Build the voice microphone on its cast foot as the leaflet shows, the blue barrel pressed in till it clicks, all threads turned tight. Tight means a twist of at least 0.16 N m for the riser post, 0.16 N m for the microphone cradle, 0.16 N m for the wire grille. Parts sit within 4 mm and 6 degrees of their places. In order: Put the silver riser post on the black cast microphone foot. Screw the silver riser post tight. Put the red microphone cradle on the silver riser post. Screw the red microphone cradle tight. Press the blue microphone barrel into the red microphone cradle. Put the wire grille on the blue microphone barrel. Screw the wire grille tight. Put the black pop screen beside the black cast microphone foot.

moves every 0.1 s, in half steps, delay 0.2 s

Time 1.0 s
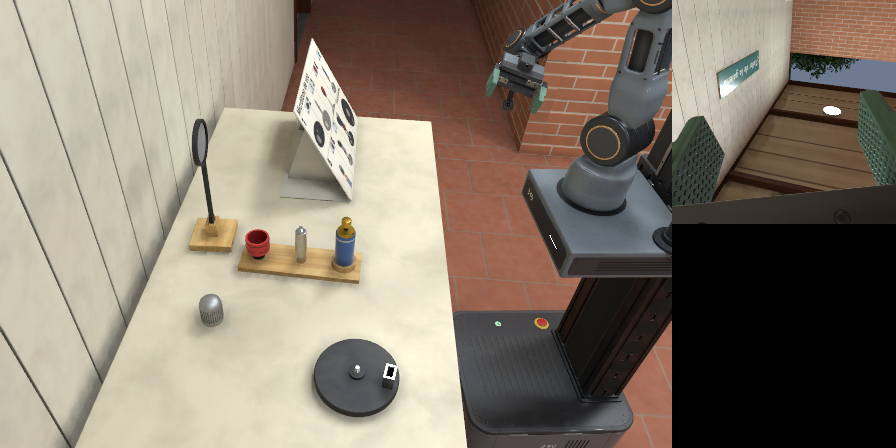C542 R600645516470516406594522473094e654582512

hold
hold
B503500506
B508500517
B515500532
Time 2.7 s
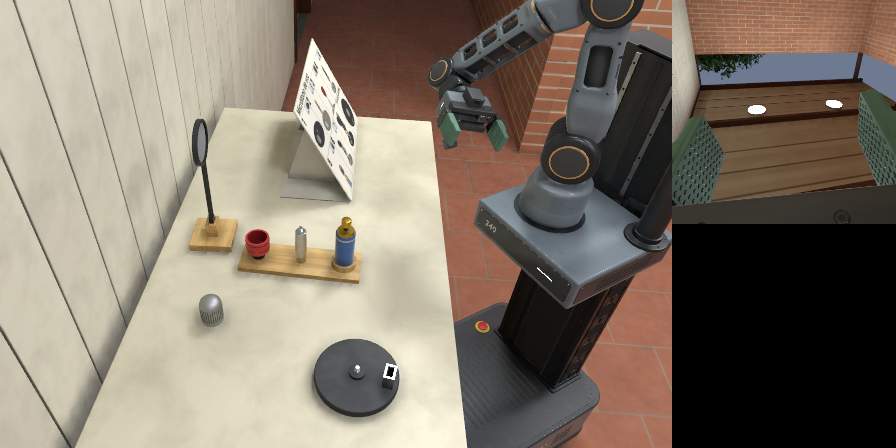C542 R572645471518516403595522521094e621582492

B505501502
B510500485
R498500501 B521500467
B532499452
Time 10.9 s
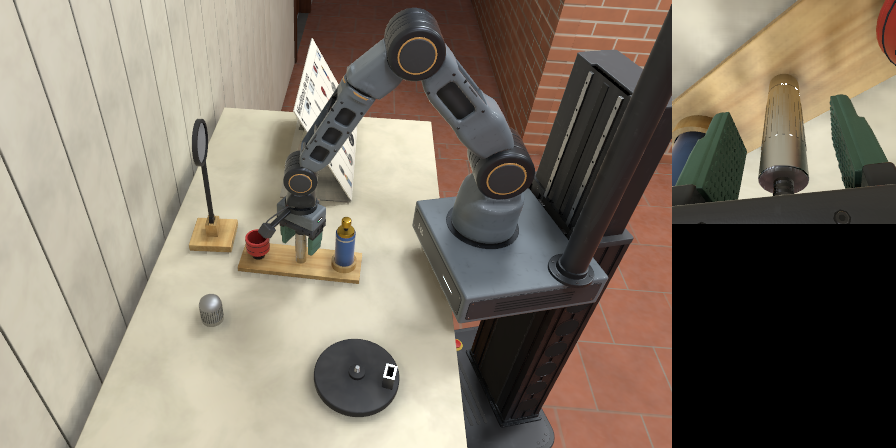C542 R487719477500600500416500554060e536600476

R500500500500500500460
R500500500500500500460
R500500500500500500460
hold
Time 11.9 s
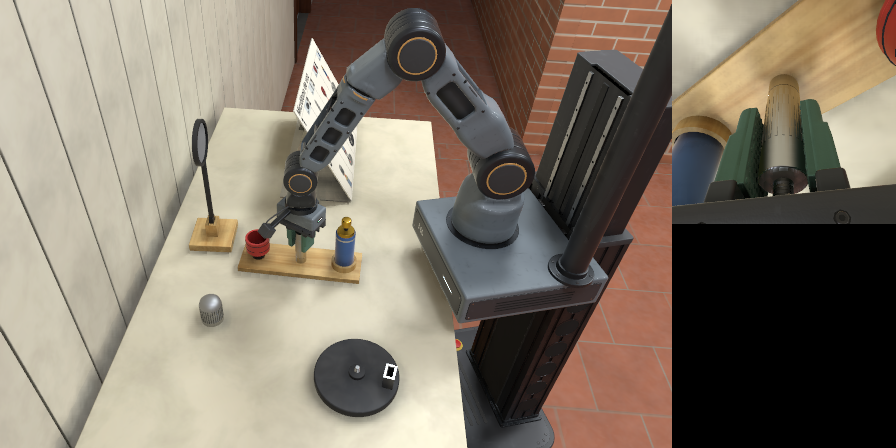C542 R487719477500600500416500554025e536600476

R506456485500492500500
R513448470500486500500
R523456442500478500500
R534474418500472500500
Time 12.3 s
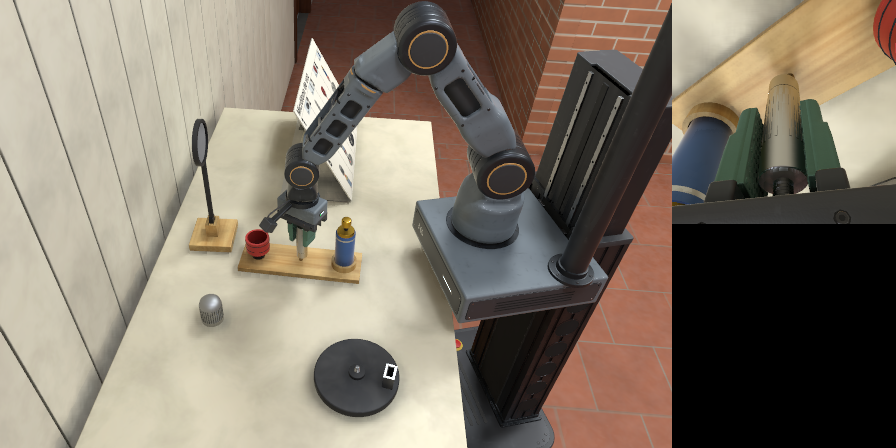C542 R488712474500600500414500550025e540597475

R539486404500472500500
R542492401500472500500
R542494401498472499500
R540494400498472499500
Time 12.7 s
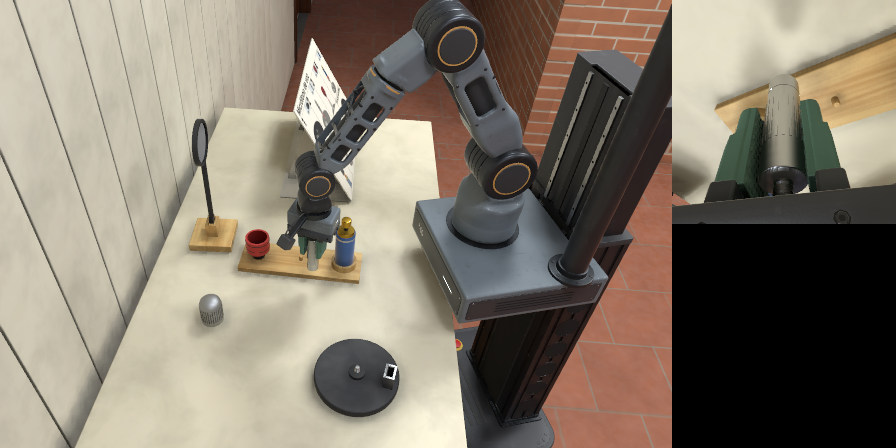C542 R495707456500600501405500532025e548592468

R540494400498472499500
R541494398498472499500
R542494401498472499500
R542494401500472500500
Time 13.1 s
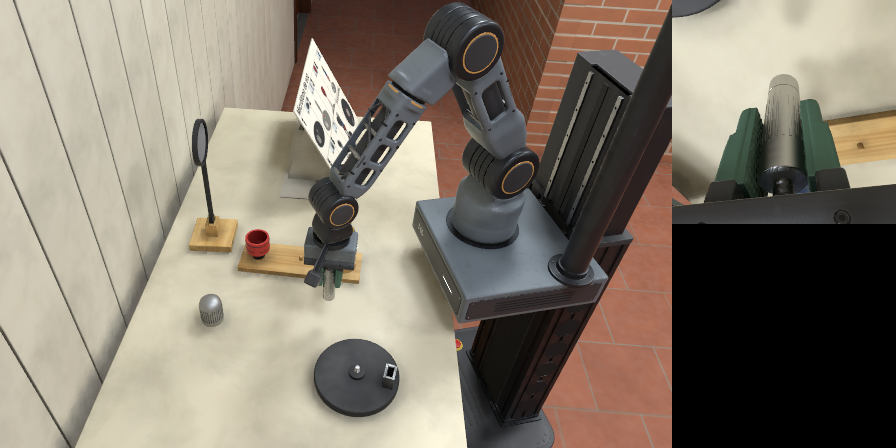C542 R504706435500600501401500511025e553591460

R541494398499472502500
R540498400497472500500
R535512414498474499500
R528524433498476499500
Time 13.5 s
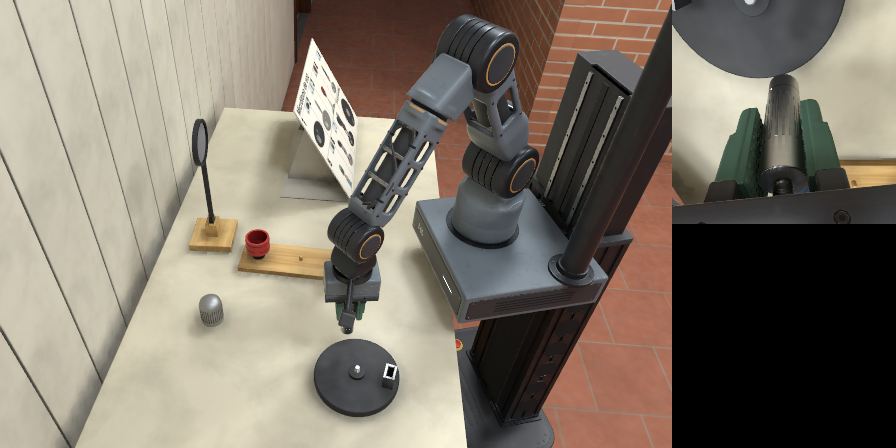C542 R512704413499600501401499490025e557592451

R517528458498484499500
R507526480498490499500
R502516494
hold
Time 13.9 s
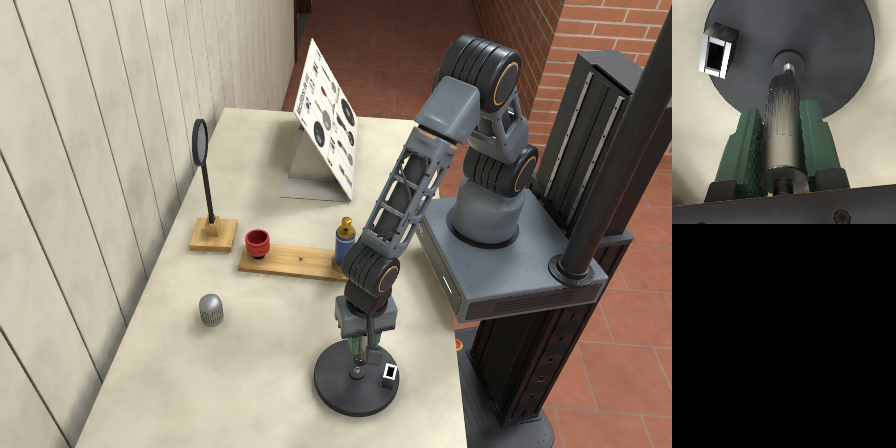C542 R517709400500600500403500475025e557596442

hold
hold
R496502499
R491504498
R491506498
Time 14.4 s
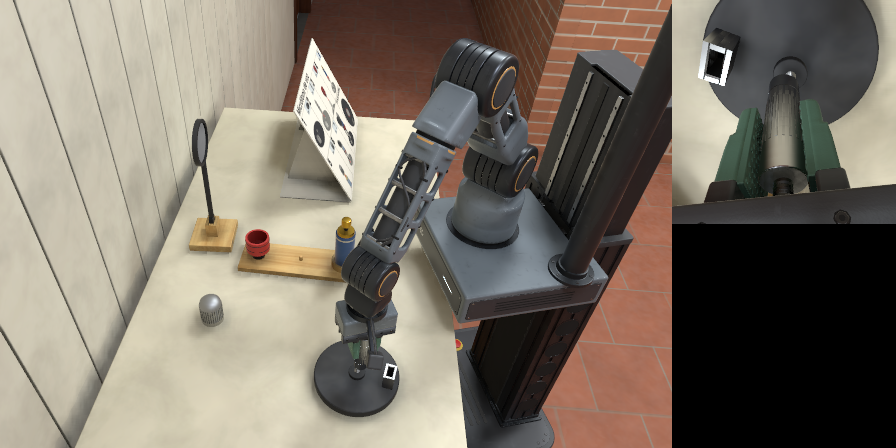C542 R517710400500600500403500474025e556597441

R496510499
R498512499
R498512499
R500510500
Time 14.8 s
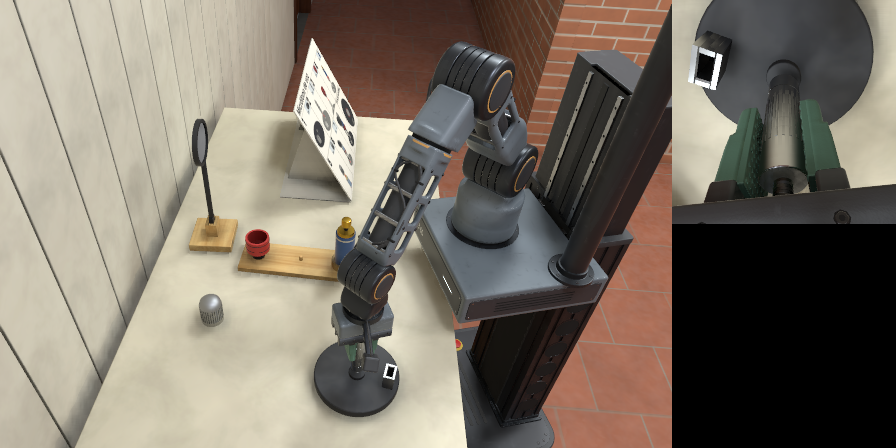C542 R516712399500600500403500474025e554598440

R500508500
hold
hold
R498506499500544500500
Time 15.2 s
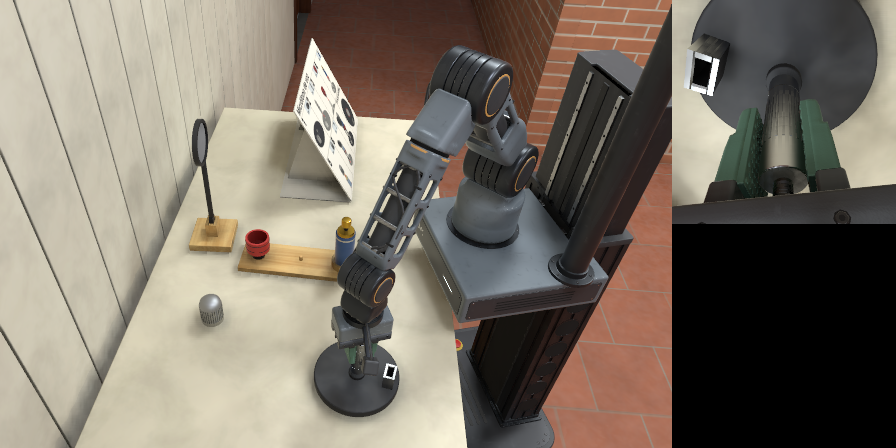C542 R516714399500600500403500474025e553599439

R500506500500588500500
R500506500500604500500
R498506499500604500500
R498506499500604500500
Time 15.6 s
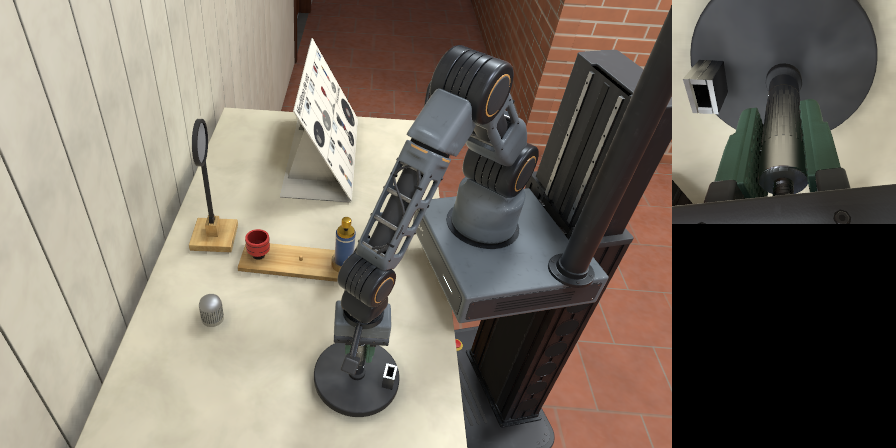C542 R516714399500600500401500515025e554599439

R498506499501606498500
R498506499501606498500
R498506499500606497500
R498506499500606497500
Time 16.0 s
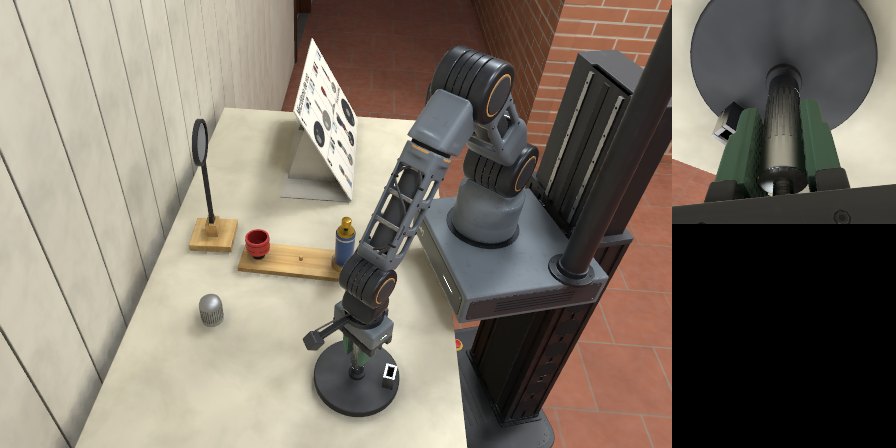C542 R516714399500600500441500581025e554599439

R498506499500606497500
R497506500500604497500
R497504500498604499500
R497504500498606499500
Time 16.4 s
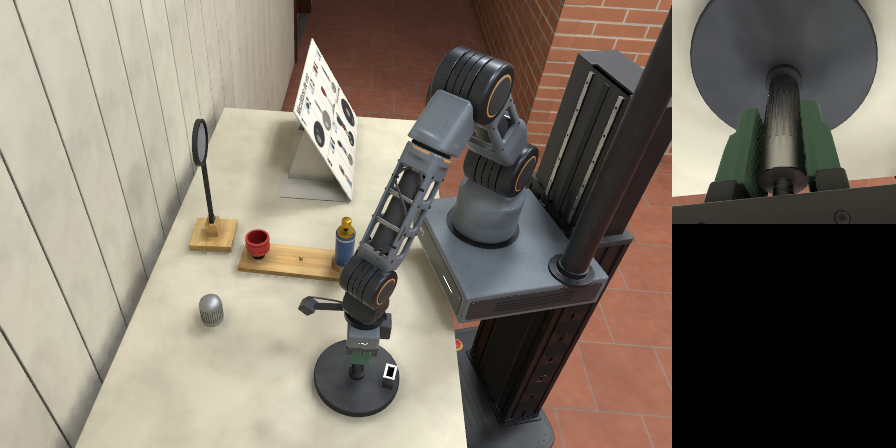C542 R516714399499600501516500599025e554599439

R497502500498606499500
R499500502497606498500
R499500502497606498500
R499498502498606499500
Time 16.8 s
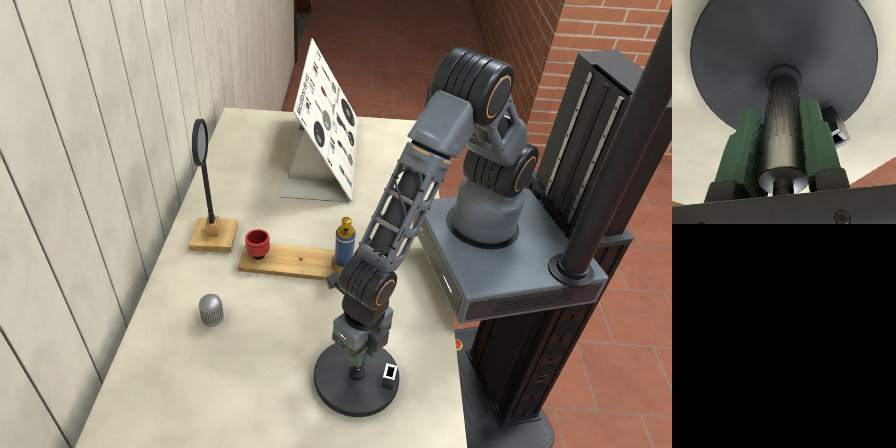C542 R516714399500600501581500559025e554600439

R498498503498606499500
R498496503498606499500
R498496503498598499500
R499494502498562499500
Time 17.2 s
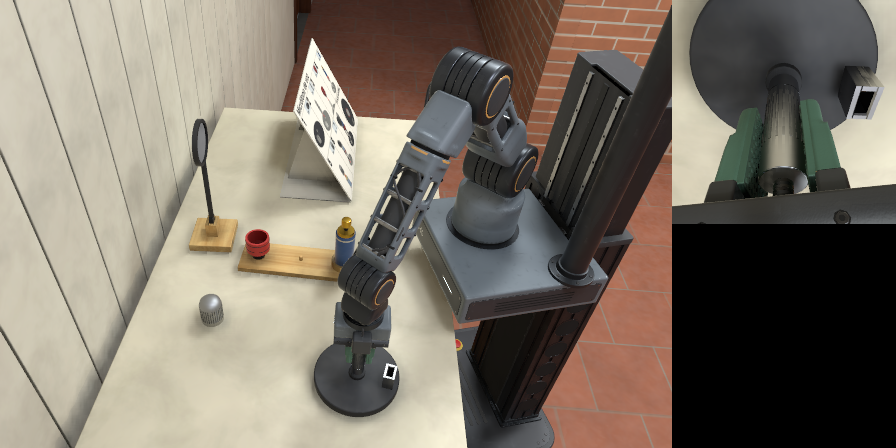C542 R516714399500600500599500484025e554600439

hold
hold
hold
R500496503498500499511
